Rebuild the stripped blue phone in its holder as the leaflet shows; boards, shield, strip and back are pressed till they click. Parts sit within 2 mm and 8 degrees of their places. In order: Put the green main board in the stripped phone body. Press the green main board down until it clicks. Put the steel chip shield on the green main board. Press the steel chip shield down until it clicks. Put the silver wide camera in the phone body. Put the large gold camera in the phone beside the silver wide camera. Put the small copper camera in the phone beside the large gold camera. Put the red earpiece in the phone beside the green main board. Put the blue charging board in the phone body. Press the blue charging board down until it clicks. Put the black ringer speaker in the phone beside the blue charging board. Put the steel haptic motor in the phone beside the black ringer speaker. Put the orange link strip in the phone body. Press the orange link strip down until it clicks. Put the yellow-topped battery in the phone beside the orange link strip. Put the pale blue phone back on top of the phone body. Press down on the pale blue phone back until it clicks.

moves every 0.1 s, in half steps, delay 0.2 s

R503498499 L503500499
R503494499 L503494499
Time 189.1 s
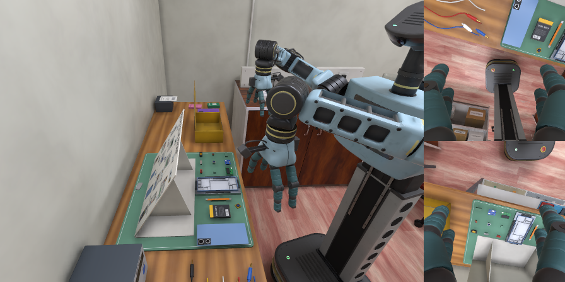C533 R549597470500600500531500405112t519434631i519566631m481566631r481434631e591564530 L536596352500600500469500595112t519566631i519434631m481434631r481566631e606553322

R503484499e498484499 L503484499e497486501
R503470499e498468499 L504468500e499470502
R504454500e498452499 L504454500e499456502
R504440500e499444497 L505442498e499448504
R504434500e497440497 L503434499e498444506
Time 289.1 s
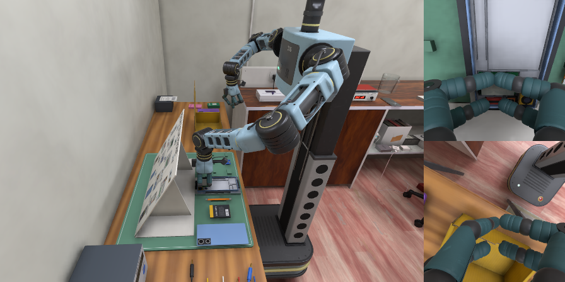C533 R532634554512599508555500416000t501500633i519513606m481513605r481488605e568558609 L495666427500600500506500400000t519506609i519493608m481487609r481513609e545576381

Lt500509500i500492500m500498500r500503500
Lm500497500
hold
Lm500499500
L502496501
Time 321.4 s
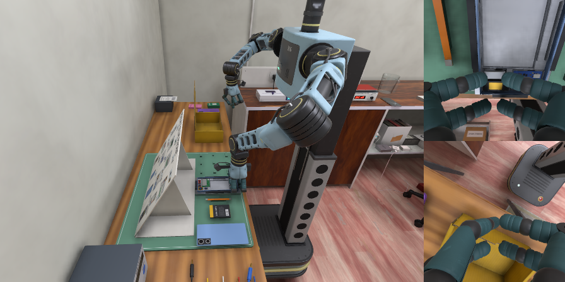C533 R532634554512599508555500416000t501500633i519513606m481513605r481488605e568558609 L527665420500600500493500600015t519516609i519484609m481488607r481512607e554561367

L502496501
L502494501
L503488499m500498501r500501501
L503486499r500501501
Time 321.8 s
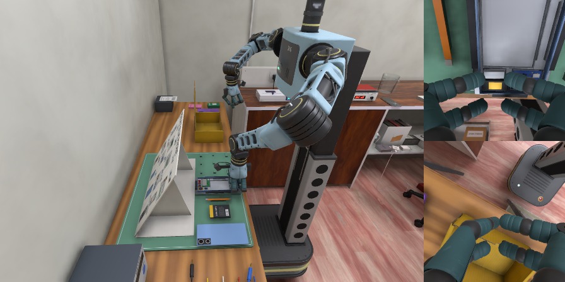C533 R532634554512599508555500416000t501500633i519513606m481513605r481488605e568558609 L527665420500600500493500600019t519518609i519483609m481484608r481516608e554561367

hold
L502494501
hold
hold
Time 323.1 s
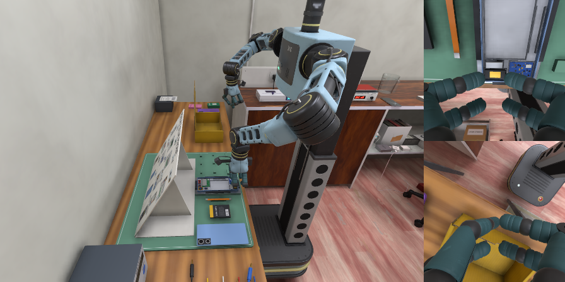C533 R532634554512599508555500416000t501500633i519513606m481513605r481488605e568558609 L527658420499600500493500600019t519518609i519482609m481482609r481517609e557558365

Lt500500501i500500501m500500501r500501501
Lt500494507i500499508m500501508r500501508
Lt500480514i500504521m500503520r500497521
Lt500467513i500506527m500506527r500493527
Lt500458503i500503522m500507522r500496522
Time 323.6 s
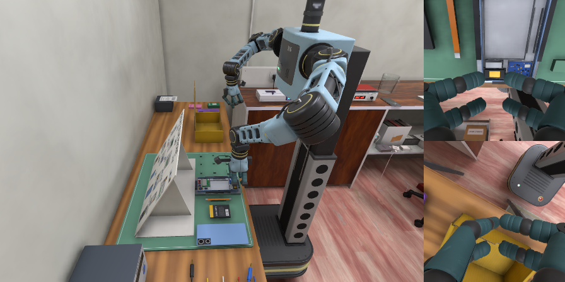C533 R532634554512599508555500416000t501500633i519513606m481513605r481488605e568558609 L527657420500600500493500600018t519517611i519482611m481482611r481518611e556558365

Lt500465494i500506511m500506512r500494511
Li500508503
Lt500484490i500513500m500504500
Lt498489491i500514499m500502498r500497499
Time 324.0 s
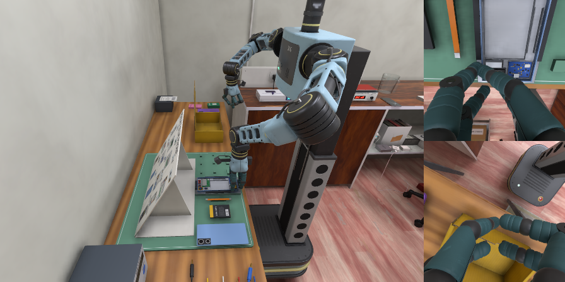C533 R532634554512599508555500416000t501500633i519513606m481513605r481488605e568558609 L527657420500600500493500600000t519486629i519477639m481486638r481515638e556558365

Lt492500498i500520490m500503490r500498492
Lt488513502i500518477m500498477r500500478
Lt485519502i500513468m500499470r500503470
Li500511473m500495477r500504474
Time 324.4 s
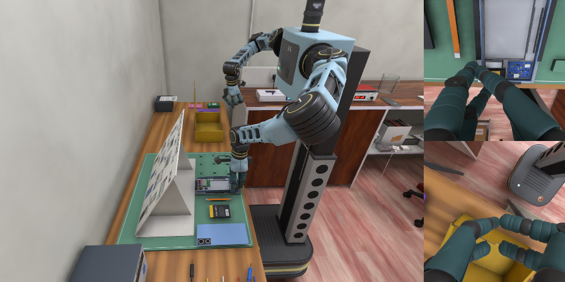C533 R532634554512599508555500416000t501500633i519513606m481513605r481488605e568558609 L527657420500600500493500600000t516482629i519472640m481492637r481509638e556558365

Lt495508501i500502485
Lt498502500i500500492r500501493
Lt499501500i500499495m500498497r500501497
L501500498t499500500m500499497
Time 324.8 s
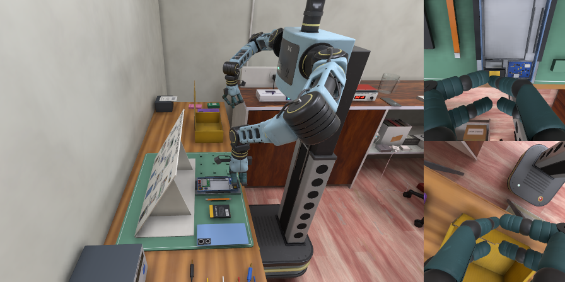C533 R532634554512599508555500416000t501500633i519513606m481513605r481488605e568558609 L527657420500600500493500600000t502500631i519487611m481489609r481511608e556558365

L486500491499502497500i500500498r500501499
L474502484
L476506485t499499501i500501499
L486508491
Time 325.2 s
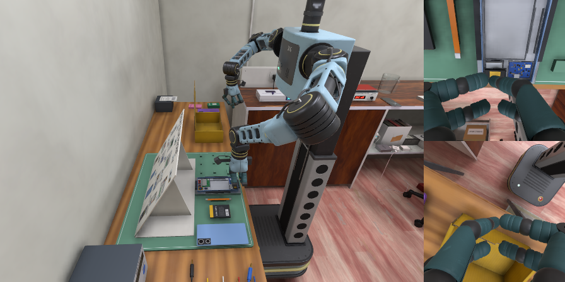C533 R532634554512599508555500416000t501500633i519513606m481513605r481488605e568558609 L526657419500600500493500600000t502500632i519486607m481488606r481512606e556557365

L497510497
L502508501
L503508503t500500499
L501510503t501500499
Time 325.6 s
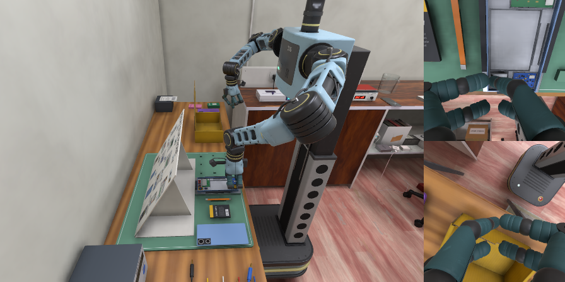C533 R531634554512599508555500416000t501500633i519513606m481513605r481488605e568558609 L522658418501600500494500600000t501499633i519487606m481487605r481512605e555558366

L499510504t500502500
L499508504t500504501
L497508503t500505502
L499506504t500506503
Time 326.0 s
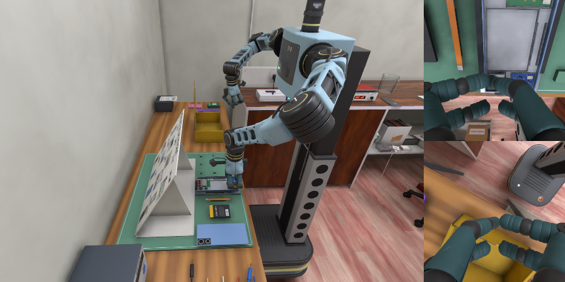C533 R532634554512599508555500416000t501500633i519513606m481513605r481488605e568558609 L522659419501600500494500600000t502496630i519487606m481487605r481512605e554558367

hold
Lt499507503
L504502500t500507503
L505498498t500508503
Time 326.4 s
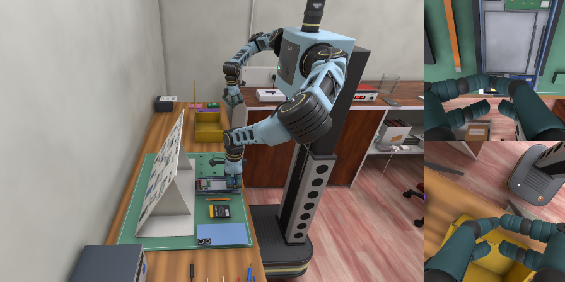C533 R532634554512599508555500416000t501500633i519513606m481513605r481488605e568558609 L522659419501600500494500600000t502496630i519487606m481487605r481512605e553559367

L505494498t500509503
L504492500
L502490501t499506502
L502488501t499502501
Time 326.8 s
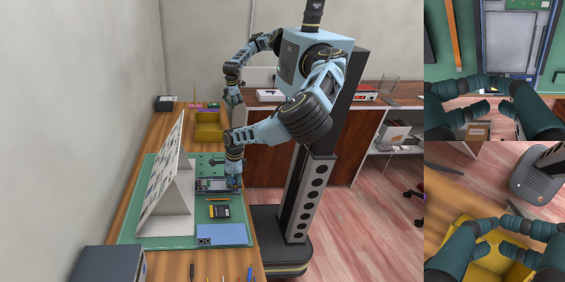C533 R532634554512599508555500416000t501500633i519513606m481513605r481488605e568558609 L522659419501600500494500600000t502500632i519487606m481487605r481512605e554558367

L502490501t500497499
Lt500495498
Lt500495498
hold
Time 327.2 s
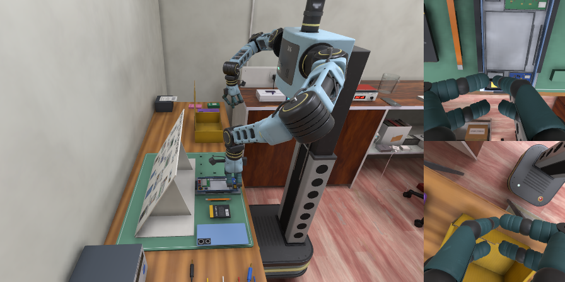C533 R532634554512599508555500416000t501500633i519513606m481513605r481488605e568558609 L522657419501600500494500600001t501504634i519487606m481487605r481512605e554558366

Lt500499500
hold
L504500501
L508500503
L509502503
L508506503
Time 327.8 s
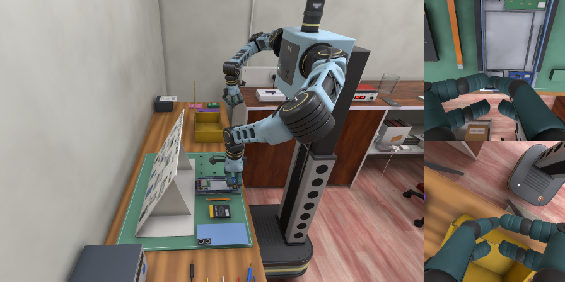C533 R532634554512599508555500416000t501500633i519513606m481513605r481488605e568558609 L522657419501600500494500600000t501500632i519487606m481487605r481512605e554558366

L504508501
L502508501
L500508500
L500506500
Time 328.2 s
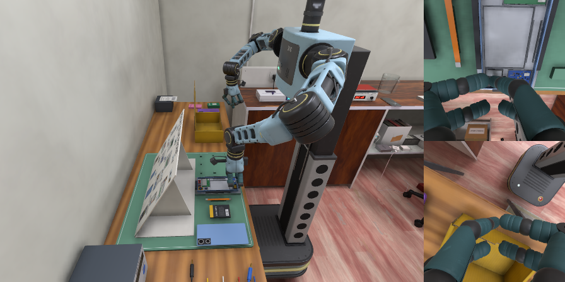C533 R532634554512599508555500416000t501500633i519513606m481513605r481488605e568558609 L523658420501600500494500600000t501500632i519487606m481487605r481512605e554558366

L499506497
L497508497
hold
L497508497
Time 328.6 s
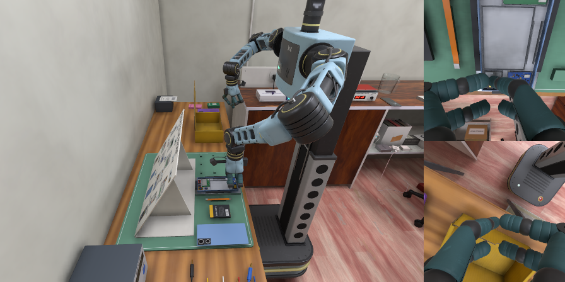C533 R532634554512599508555500416000t501500633i519513606m481513605r481488605e568558609 L523659420501600500494500600000t501499632i519487606m481487605r481512605e554559367

hold
Lt500502501
L501504496t500503501
L503502497
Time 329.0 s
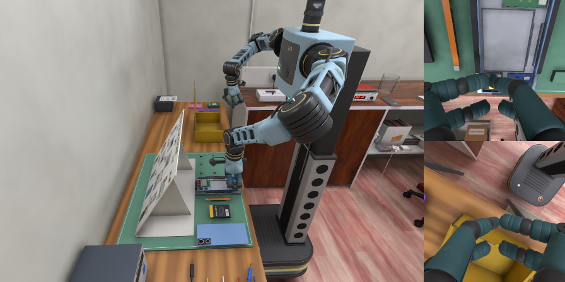C533 R532634554512599508555500416000t501500633i519513606m481513605r481488605e568558609 L522659420501600500494500600000t501498632i519487606m481487605r481512605e553559367

L503498497t500504501
L503494499
L503490499t500503501
L502488501
L502488501t500499500
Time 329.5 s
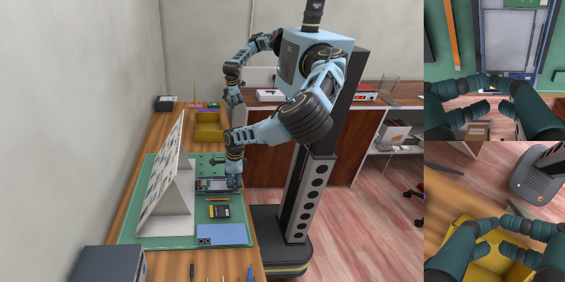C533 R531634554512599508555500416000t501500633i519513606m481513605r481488605e568558609 L522659419501600500494500600000t501500632i519487606m481487605r481512605e554559367

hold
hold
Lt500499500
L503500499
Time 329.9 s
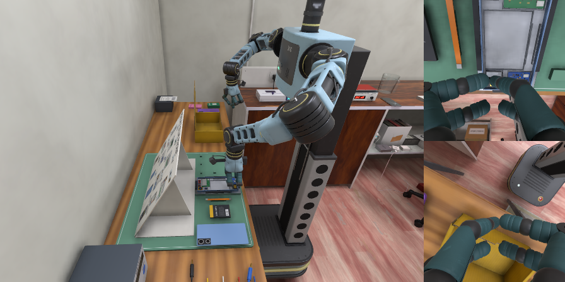C533 R532634554512599508555500416000t501500633i519513606m481513605r481488605e568558609 L522657420501600500494500600000t501501633i519487606m481487605r481512605e554558366

hold
L504500501
L505500508502500501500
L508502514
L508504514
L505508508
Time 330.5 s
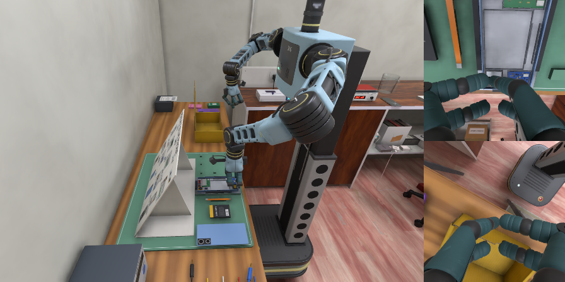C533 R532634554512599508555500416000t501500633i519513606m481513605r481488605e568558609 L522657420501600500494500600000t501500633i519487606m481487605r481512605e554558366

L503510503
L502510501
L501508498
L499506497
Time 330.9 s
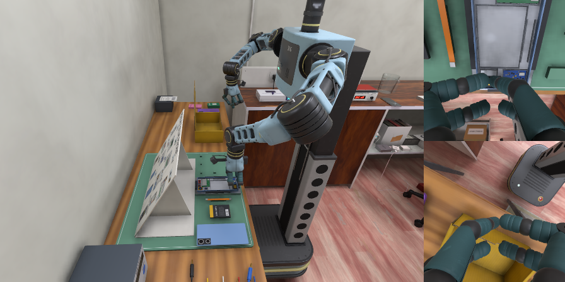C533 R532634554512599508555500416000t501500633i519513606m481513605r481488605e568558609 L523658422501600500494500600000t501500633i519487606m481487605r481512605e553559367

L499508497
L498508495e492500505
L498508495t500501500e492498504
L498508493
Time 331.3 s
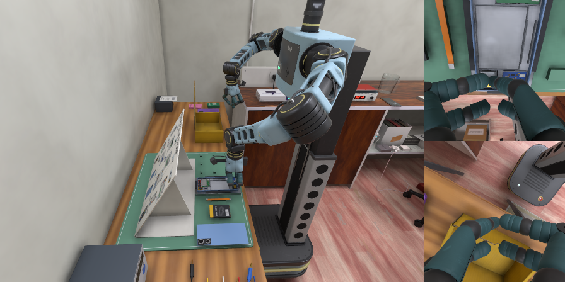C533 R532634554512599508555500416000t501500633i519513606m481513605r481488605e568558609 L523659422500600501494499600000t501499632i519487606m481487605r481512605e553559367

hold
L503508492t500502501
hold
L504508495t500503501
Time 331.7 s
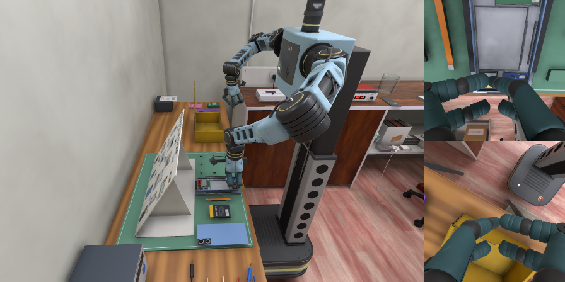C533 R532634554512599508555500416000t501500633i519513606m481513605r481488605e568558609 L523659422500600501494499600000t501498632i519487606m481487605r481512605e552559368

L504504495
L504500495
L504496495
L502492494t500502501
L503490497
L503486499t500499500
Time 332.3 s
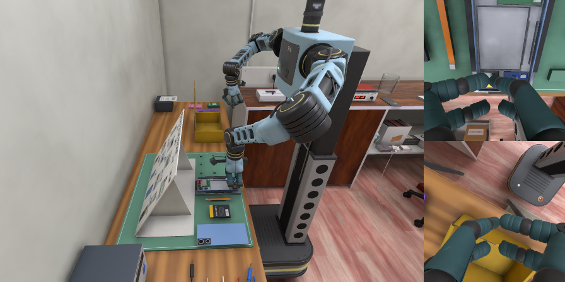C533 R531634554512599508555500416000t501500633i519513606m481513605r481488605e568558609 L523659421500600501494499600000t501500632i519487606m481487605r481512605e553558367

hold
hold
hold
hold
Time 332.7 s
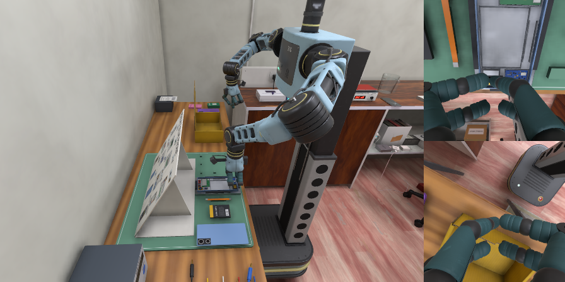C533 R532634554512599508555500416000t501500633i519513606m481513605r481488605e568558609 L523657421500600501494499600000t501501633i519487606m481487605r481512605e554558366

Lt501503501i500499503m500498503r500502503
Lt505519505i500489515m500488515r500512515
Lt510540505i500469525m500468525r500532525
Lt513553499i500457522m500457522r500544522
Lt510545494i500462512m500462512r500538512
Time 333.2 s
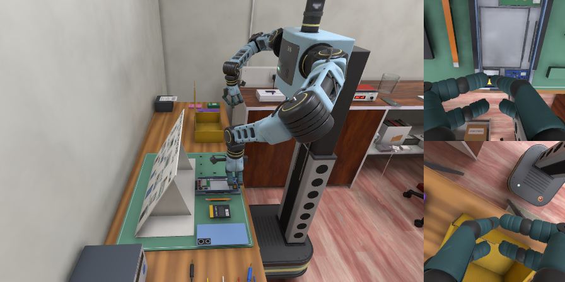C533 R532634554512599508555500416000t501500633i519513606m481513605r481488605e568558609 L523657421501600501494499600005t503506634i519484610m481485610r481515610e554558366

Lt506529493i500472502m500473502r500527502
Lt504513496i500486499
Lt503505498
hold
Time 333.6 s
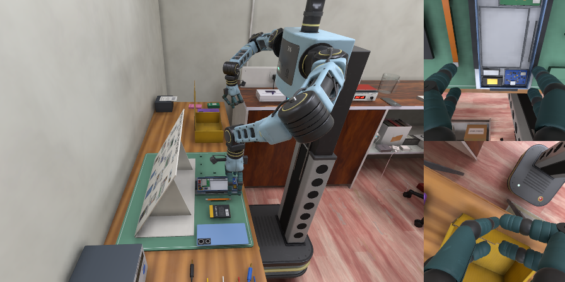C533 R532634554512599508555500416000t501500633i519513606m481513605r481488605e568558609 L523657421501600501494499600104t516561633i519441632m481441632r481560632e554558366

L498498495t501488500i500511500m500512500r500488500
L492496488
L486494480t500489500i500511500m500512500r500488500
L483494477t500490499i500510499m500511499r500489499
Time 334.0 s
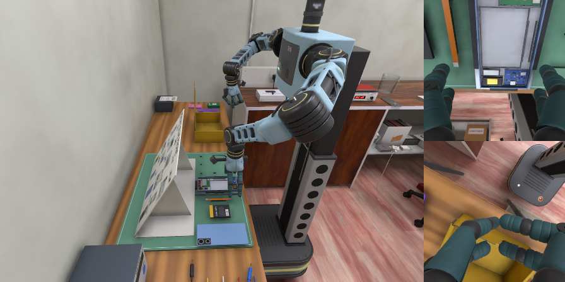C533 R532634554512599508555500416000t501500633i519513606m481513605r481488605e568558609 L523657421501600501494499600110t518563631i519437632m481437631r481563631e554558366

L481492472t500489498i500510499m500511497r500489497
L476492468t500489492i500510496m500512492r500488492
L471490462t500485485i500511488m500515485r500484485
L470490461t500485483i500517482m500516483r500484483
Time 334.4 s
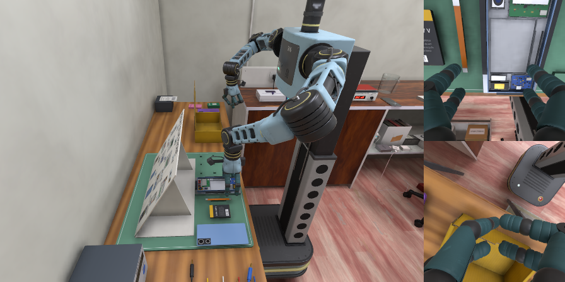C533 R532634554512599508555500416000t501500633i519513606m481513605r481488605e568558609 L520656418501600501494499600083t519549631i519449632m481451631r481550631e555557366

L471494462499500502500t500488487i500515484m500512486r500488486
L475504465t500491492i500511489m500509491r500491491
L478514468t500492496i500509493m500509495r500492495
L478518468t500491498i500508496m500510498r500491498
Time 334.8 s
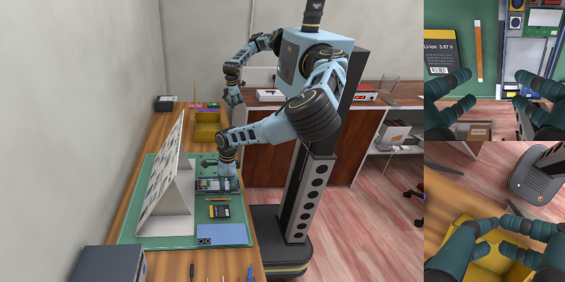C533 R532634554512599508555500416000t501500633i519513606m481513605r481488605e568558609 L514655411500600501494499600044t519529613i519469616m481471614r481529614e557555365

L481522476t500489499i500509498m500510499r500490499
L488528485t500495500i500510499m500508500r500489500
L498532495t500495500i500506499m500506499r500494499
L503534499t500496500i500506500m500505500r500495500
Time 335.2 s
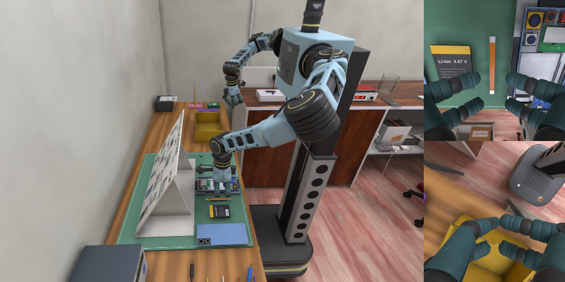C533 R532634554512599508555500416000t501500633i519513606m481513605r481488605e568558609 L510658405500600501494499600022t519517609i519479610m481481610r481519610e556556365

L502528501t500499499i500501499m500501499r500499499
L502518501t500498499i500504498m500504498r500495498
Li500501499m500501499r500499499
Lt500497499i500504498m500504498r500497498
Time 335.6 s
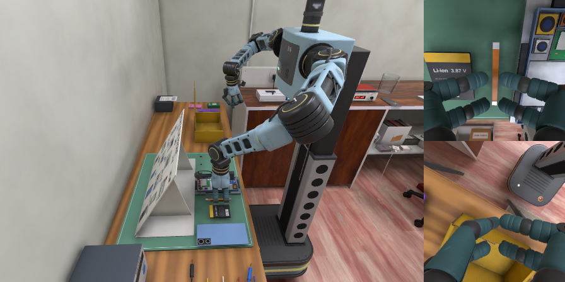C533 R532634554512599508555500416000t501500633i519513606m481513605r481488605e568558609 L510663405500600501494500600010t519512609i519486609m481487609r481512609e554559367

Lr500497498
Lt500500501i500501501m500500501r500501501
L503500499
L502506501
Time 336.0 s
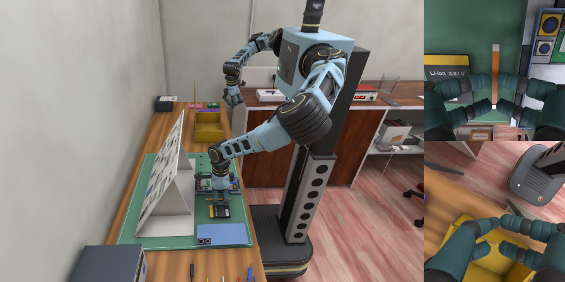C533 R532634554512599508555500416000t501500633i519513606m481513605r481488605e568558609 L509664405500600500494500600004t519510608i519489607m481491607r481509607e553559367

L500512500
L499516502e486504510
L500516500
L500512500
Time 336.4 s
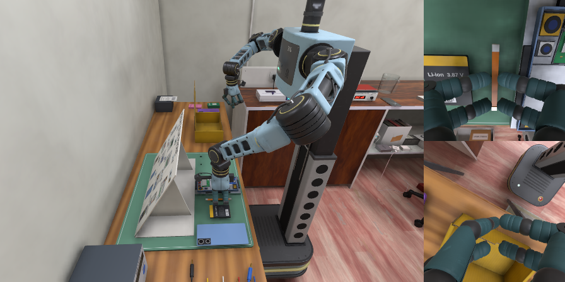C533 R532634554512599508555500416000t501500633i519513606m481513605r481488605e568558609 L509666405500600500494500600006t519511609i519489609m481489609r481511609e553559367

L502510501
hold
hold
hold
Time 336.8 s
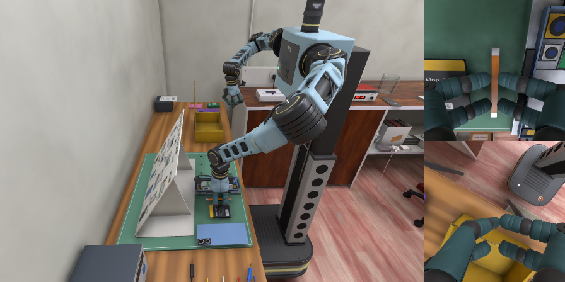C533 R532634554512599508555500416000t501500633i519513606m481513605r481488605e568558609 L509668405500600500494500600006t519511609i519489609m481489609r481511609e551560369

Lt500495500i500505500m500505500r500495500
hold
Lt500495500i500505500m500505500r500495500
Lt500500499i500501500m500500499r500500499
L503500499498502499500t500499498i500502498m500502498r500498498
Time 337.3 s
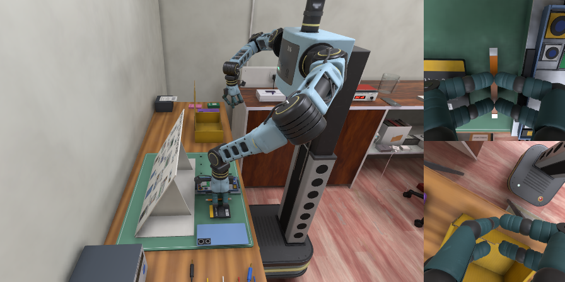C533 R532634554512599508555500416000t501500633i519513606m481513605r481488605e568558609 L509668405500600500494500600000t519507609i519492609m481493609r481508609e551560369

Lt500498498i500503497m500503497r500497497
hold
Li500503498
L502500501
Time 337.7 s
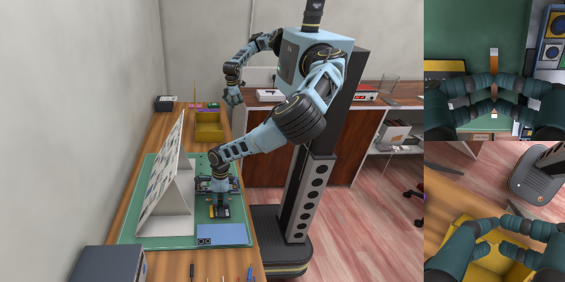C533 R532634554512599508555500416000t501500633i519513606m481513605r481488605e568558609 L509668405500600500494500600000t519507609i519492609m481493609r481508609e551560369

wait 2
L502486501
L501468503
L502444518
L504432542
